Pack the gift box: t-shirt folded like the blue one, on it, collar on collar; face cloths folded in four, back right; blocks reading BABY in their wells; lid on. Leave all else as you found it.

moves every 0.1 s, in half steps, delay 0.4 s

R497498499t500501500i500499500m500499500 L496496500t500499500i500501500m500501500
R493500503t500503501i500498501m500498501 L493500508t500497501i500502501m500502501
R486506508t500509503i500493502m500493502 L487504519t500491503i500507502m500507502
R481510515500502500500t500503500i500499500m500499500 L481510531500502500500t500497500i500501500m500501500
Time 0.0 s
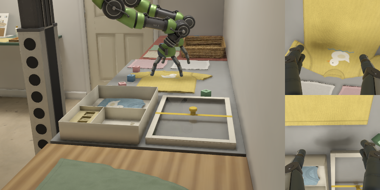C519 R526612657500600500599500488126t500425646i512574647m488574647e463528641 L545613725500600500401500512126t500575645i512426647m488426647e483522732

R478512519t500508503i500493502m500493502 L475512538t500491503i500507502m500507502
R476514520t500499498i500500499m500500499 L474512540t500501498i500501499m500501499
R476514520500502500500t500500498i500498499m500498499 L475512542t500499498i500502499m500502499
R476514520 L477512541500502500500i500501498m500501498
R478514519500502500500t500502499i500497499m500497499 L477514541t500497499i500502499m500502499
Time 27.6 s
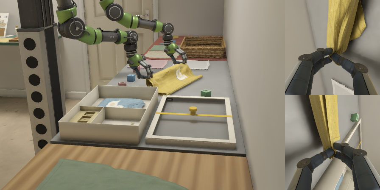C519 R503622675560566455553425461000t500495641i512508645m488508645e413550640 L558622750560567456446575540000t500506641i512493644m488493644e455542749

R494504501
L497500499500500500500
R497500497 L497498499
hold
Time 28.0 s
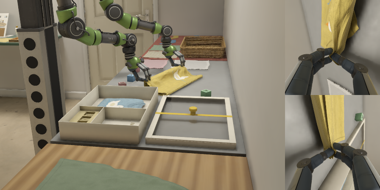C519 R501626676559567456554426460000t500495641i512508645m488508645e414550640 L556626752559568457445573540000t500506641i512493644m488493644e455542750

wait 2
R494506501501500502500 L495504502
R491512504 L491512504501500502500
R486518508503500503500 L486518508502500504500
R484522509503500503500 L486520508503500503500
R484522507503500503500 L484520509503500503500
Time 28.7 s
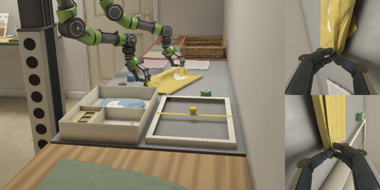C519 R500626677559568456555427460000t500495641i512508645m488508645e414550641 L556626752559568457445573541000t500506641i512493644m488493644e455542750

R484522507503500503500 L484520509503500503500
R485522507504500505500 L484520509504500505500
R485520507505500506500 L486520508505500506500
R487520506506500508500 L487520506506500508500
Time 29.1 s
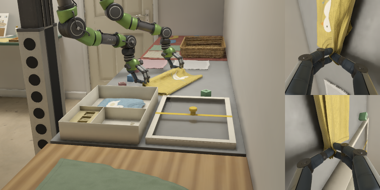C519 R498629678558569457556428459000t500494641i512508645m488508645e414550641 L554629753558569457444572541000t500506641i512493644m488493644e455541750

R489520505505500506500 L489518505506500508500
R493514503504500505500
hold
R496502500 L496502500
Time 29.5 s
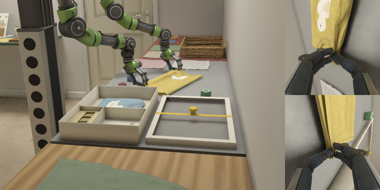C519 R496633679556572458558430457000t500494641i512508645m488508645e414549642 L552633755556572459442570543000t500506641i512493644m488493644e456541751

hold
L497498499
hold
Rt500514493i500486494m500486494 Lt500486493i500513494m500512494
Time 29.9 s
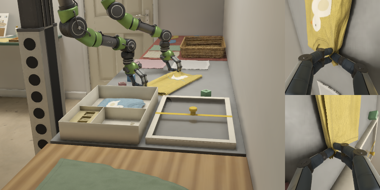C519 R495635680554574460559433456000t500494641i512508645m488508645e415549642 L551635756554574460440567544000t500506641i512493644m488493644e458540751

Rt500511495i500488495m500488495 Lt500489495i500510496m500510496
Rt500510495i500489495m500489495 Lt500491496i500509496m500509496
R499496498t500506498i500493497m500493497 L497496499t500494498i500506498m500505498
Rt500497502i500501500m500501500 L497494499t500504501i500498500m500497500
R499494498t500490503i500507501m500507501 Lt500510504i500492502m500492502
Rt500489503i500508501m500508501 L499494498t500511504i500491502m500491502
R497494499t500489502i500509501m500509501 Lt500510503i500491502m500491502
Rt500494501i500505501 L499494498
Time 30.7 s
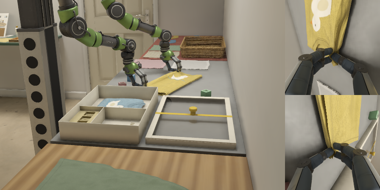C519 R495635680554574460559433456000t500494642i512508645m488508645e415549642 L551635756554574460440567544000t500506642i512493645m488493645e458540751

R497496499t500495500i500505500m500505500 L497494499t500505500i500495500m500495500
R497496499t500496500i500504500m500504500 L497494499i500497500
R499496498t500496500i500505500m500504500 Lt500505500i500495500m500495500
R497494499t500496500i500504500m500504500 L496494500t500503500i500497500m500497500
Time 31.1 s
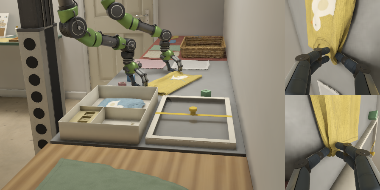C519 R495635680554574460560433456013t500484645i512515646m488514646e415549642 L551635756554574460440567544012t500515645i512486646m488486646e457540751

R489492505501500502500 L489490505t500503500i500496500m500496500
R481488511t500498500i500502500m500503500 L481488511503500501500t500503500m500497500
R473486517502500504500i500502500 L473484517503500503500
R469484519503500503500t500498500i500502500m500502500 L469482519t500502500i500498500m500498500
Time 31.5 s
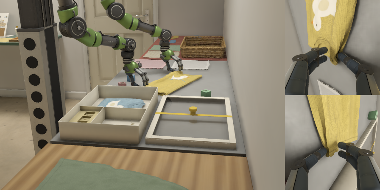C519 R495634680554574460560433456027t500477645i512521647m488521646e415549642 L551634756554574460440567544025t500522646i512480647m488480647e457540751

R468484521503500503500 L467484519502500504500
R467484519504500505500t500497500i500503500m500503500 L469482519502500504500t500503500i500497500m500497500
R473478517506500508500i500503500m500503500 L473476517506500508500i500497500m500497500
R478470514509500511500t500496500i500504500m500504500 L478468514509500511500t500503500i500497500m500497500
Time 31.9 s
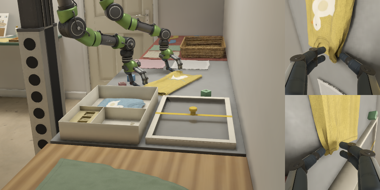C519 R493633682553575460560434456033t500474645i512524647m488524646e414550641 L549633757553575461440566545032t500526646i512476647m488476647e454542751

R482464513511500515500i500504500m500504500 L479464512511500515500t500503500i500496500m500496500
R483462510512500517500t500496500i500504500m500504500 L481462511512500517500
R483462510512500517500t500496500i500504500m500504500 L483460510513500518500t500504500i500496500m500496500
R483462510512500517500 L484460509512500517500
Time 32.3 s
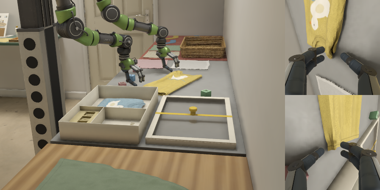C519 R489630685551577462562436454038t500472645i512527647m488527646e412550640 L544630761551577462438564546038t500528646i512473647m488473647e449544751

R485472507 L488470508510500513500
R491482504506500508500
hold
hold
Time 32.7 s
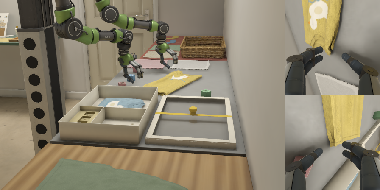C519 R486626687546582466566443451046t500468645i512531647m488531647e411550639 L542626762546582466434557549044t500531646i512470647m488470647e448545750

R499498498500500500500
hold
hold
hold
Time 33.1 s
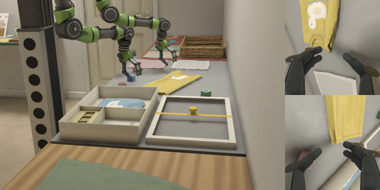C519 R484622688540587470570450449050t500466645i512533647m488533646e411550639 L540622764540587470430550551049t500534646i512468647m488468647e448544749

R521488502505514502500 L494490487504510498500t500501500i500499500m500499500
R545476506511528504500t500499500i500501500m500501500 L491482475508520499500
R566466510515540504500 L489476466511530500500
R574462513518546505500t500498500i500502500m500502500 L490474463513534501500t500501500i500498500m500498500
R576462512518548505500 L490472463513534501500
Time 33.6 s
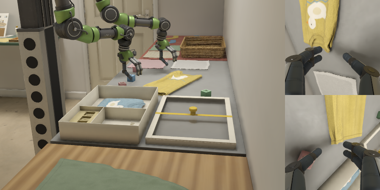C519 R484622688540587470570450449050t500466645i512533647m488533646e411550639 L540622764540587470430550552049t500534646i512468647m488468647e449544749

R576460512520548504500i500502500m500502500 L489472461513534501500t500502500
R576460512520548504500t500499500 L487470462513534501500
R576460512520548504500t500499500 L487472462513534501500
R576460512518548505500t500499500i500501500m500501500 L487472462513534501500
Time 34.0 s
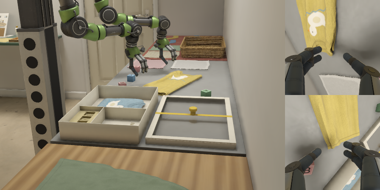C519 R494617690532590470559456432053t500464645i512534647m488534646e417549642 L539619759536588470439547564051t500535646i512466647m488466647e446545747

R576460512518548505500t500498500i500502500m500502500 L487472462513534501500i500499500m500499500
R575460510518546505500 L489472461512536501500
R575460510520546504500 L487472462512536501500t500501500i500498500m500498500
R575460510520546504500 L487472462513536501500
